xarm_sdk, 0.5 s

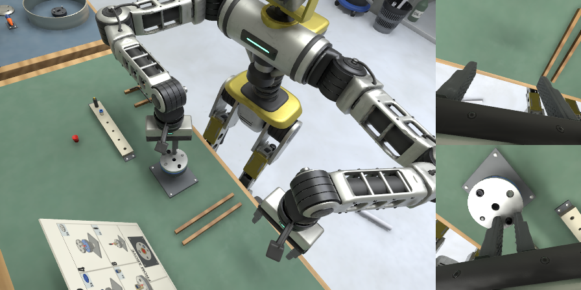R 407 -19 102, 0 0 -100, 77 -64 0, 18. L 422 331 172, 0 0 -100, -10 -100 0, 90. Base. Camera 699 308 756, -50 -31 -81, -67 73 14
right.set_servo_cartesian([406.9, -18.8, 102.5, 179.8, -0.2, 49.9])
right.set_gripper_position(136)
left.set_servo_cartesian([422.3, 330.8, 172.3, -179.9, -0.2, -5.5])
left.set_gripper_position(694)
base.move(0.0, 0.0, 0.0)

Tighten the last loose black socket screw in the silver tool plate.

right.set_servo_cartesian([407.3, -19.2, 103.0, 179.7, -0.2, 48.1])
right.set_gripper_position(0)
left.set_servo_cartesian([422.3, 330.7, 172.4, -179.9, -0.2, -5.5])
